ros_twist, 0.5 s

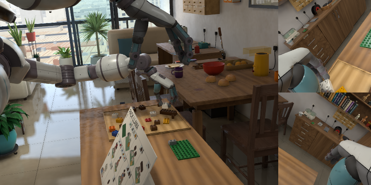R 600 -348 509, 0 0 -100, 100 0 0, 119, tips 21 -14 152, 30 130 154, 6 130 155. L 813 374 116, 0 0 -100, -88 48 0, 26, tips 22 -35 153, 33 -80 155, 9 -81 154. Base. Camera 391 -1149 684, 17 94 -30, 98 -21 -7

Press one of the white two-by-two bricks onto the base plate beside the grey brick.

right_twist: {linear: {x: 0.000, y: 0.000, z: 0.000}, angular: {x: 0.00, y: 0.00, z: 0.00}}
right_gripper: {position: 0.119}
right_thumb: {thumb_x: 0.000, thumb_y: 0.000, thumb_z: 0.000}
right_index: {index_x: 0.000, index_y: 0.000, index_z: 0.000}
right_middle: {middle_x: 0.000, middle_y: 0.000, middle_z: 0.000}
left_twist: {linear: {x: -0.009, y: -0.246, z: -0.016}, angular: {x: 0.01, y: 0.00, z: 0.44}}
left_gripper: {position: 0.011}
left_thumb: {thumb_x: 0.000, thumb_y: 0.000, thumb_z: 0.000}
left_index: {index_x: 0.000, index_y: 0.000, index_z: 0.000}
left_middle: {middle_x: 0.000, middle_y: 0.000, middle_z: 0.000}
cmd_vel: {linear: {x: 0.000, y: 0.000}, angular: {z: 0.000}}
